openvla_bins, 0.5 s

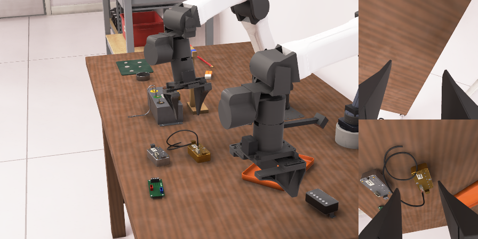R 20 -17 1584, 18 98 11, 95 -20 22, 56. L 210 126 1195, 0 92 40, 38 37 -85, 75. Camera 706, -3 -92 -39

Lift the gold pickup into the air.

132 139 113 104 75 114 190 128 128 128 128 128 128 255
